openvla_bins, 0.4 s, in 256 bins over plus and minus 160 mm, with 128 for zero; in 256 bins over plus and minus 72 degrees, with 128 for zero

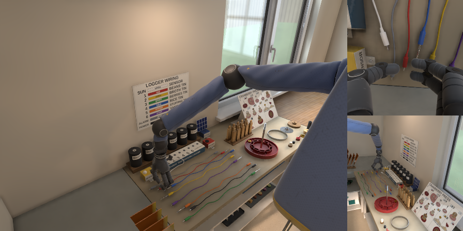R -71 386 1224, -1 93 37, 66 29 -69, 22, tips 0 -23 158, 15 22 160, -15 22 160. Base. Camera 937, -3 -89 -46

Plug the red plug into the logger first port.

134 143 141 126 128 126 37 128 128 128 128 128 128 128 128 128 128 128 128
